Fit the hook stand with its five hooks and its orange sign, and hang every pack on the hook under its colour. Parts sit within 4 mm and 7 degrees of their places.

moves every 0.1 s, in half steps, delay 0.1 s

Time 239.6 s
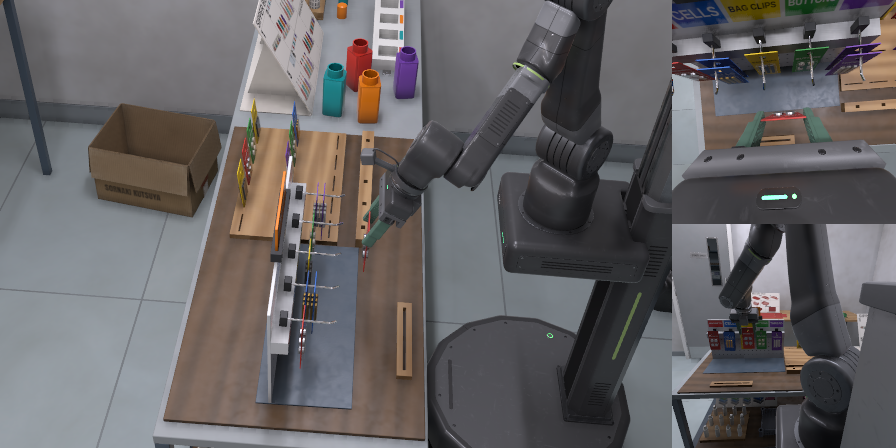C543 R528789548455589503506500600055e610675585

R484524395498498508500
R486522407499498506500
R489518424499500506500
R492512449499500504500
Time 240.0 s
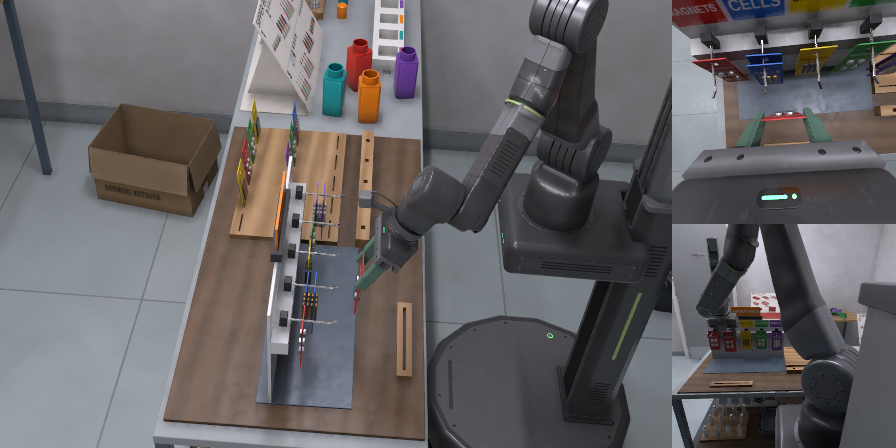C543 R525794528451587503505500600055e604681571

R496506471
R499502485
R500500492500500502500
hold
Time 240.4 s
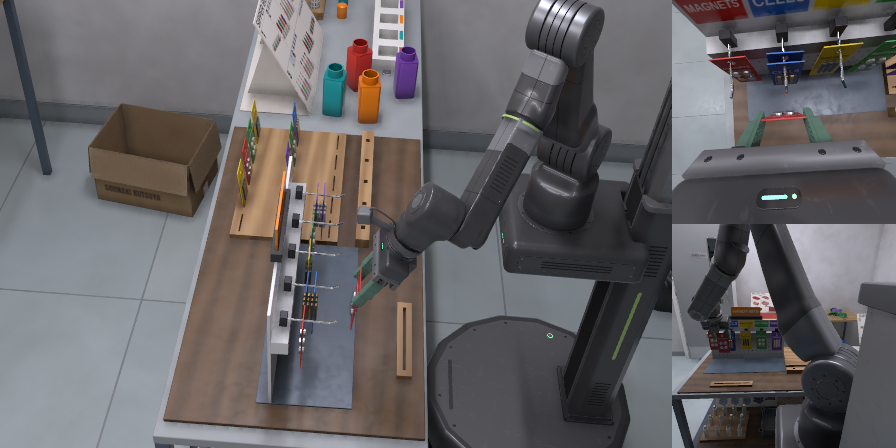C543 R524795523450587503505500600055e603683568

hold
hold
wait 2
R498502481499500496500
R495506456500500492500
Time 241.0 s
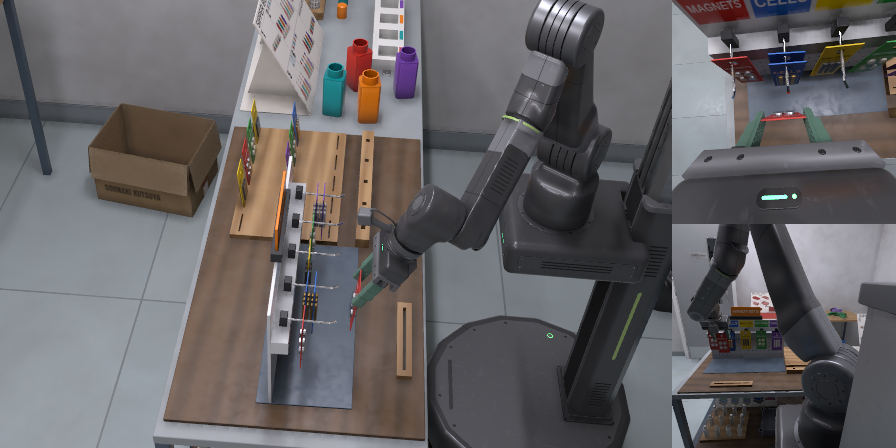C543 R524796521451587502505500600055e603684567

R489510433500500490500
R485510422500498488500
R473510440500498490500
R464510466
